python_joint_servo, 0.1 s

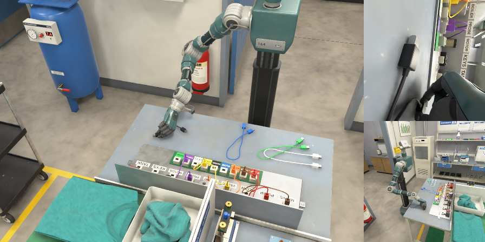R joints -14 43 -4 102 -4 -33 -10, 497 -421 812, 40 -67 -63, 86 50 1, 6, tips 15 31 124, 16 60 126, 7 44 68, -10 42 60, -22 40 54. Torso joints 749. Base. Camera 1566 137 2003, -68 -28 -68, -33 94 -5
arm.servo_j([-0.238, 0.749, -0.064, 1.778, -0.069, -0.580, -0.182])
arm.gripper.move(0.006)
arm.move_thumb(0.015, 0.031, 0.124)
arm.move_index(0.016, 0.060, 0.126)
arm.move_middle(0.007, 0.044, 0.068)
arm.move_ring(-0.010, 0.042, 0.060)
arm.move_little(-0.022, 0.040, 0.054)
torso.move(0.749)
base.move(0.000, 0.000, 0.000)

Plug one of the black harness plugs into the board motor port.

arm.servo_j([-0.238, 0.749, -0.065, 1.776, -0.068, -0.580, -0.184])
arm.gripper.move(0.000)
arm.move_thumb(0.016, 0.037, 0.123)
arm.move_index(0.017, 0.054, 0.124)
arm.move_middle(0.007, 0.044, 0.067)
arm.move_ring(-0.010, 0.041, 0.059)
arm.move_little(-0.021, 0.040, 0.055)
